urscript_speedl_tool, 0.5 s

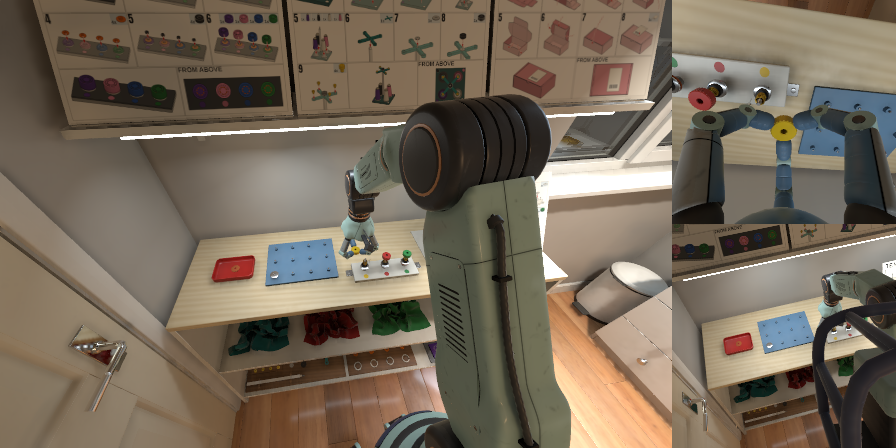R 61 565 497, -1 100 0, -96 -1 27, 24, tips 0 -20 132, 17 10 132, -17 10 132. Base. Head -25 42. Camera 666, 0 67 74, 100 0 0

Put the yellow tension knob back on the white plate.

speedl(in_tool([-0.016, -0.058, 0.032, 0.01, 0.00, -0.06]), a=5)
rq_move(240)
set_thumb([0.000, 0.000, 0.000])
set_index([0.000, 0.000, 0.000])
set_middle([0.000, 0.000, 0.000])
set_base([0.000, 0.000, 0.000])
set_head([0.00, 0.00])
